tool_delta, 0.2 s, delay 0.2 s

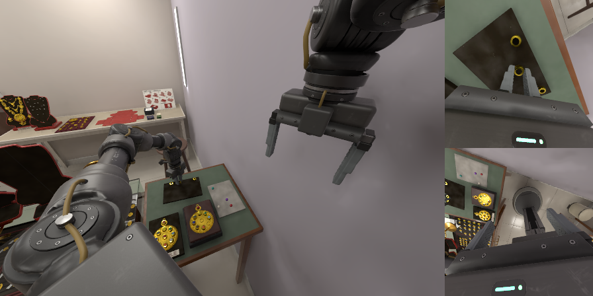R 147 178 216, 0 100 0, 78 0 -62, 110. L -263 672 629, 0 100 0, 45 0 89, 20. Base. Camera 716, 0 56 83, 100 0 0

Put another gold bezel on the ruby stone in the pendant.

R500501500 L430466466500500500480 B500500500
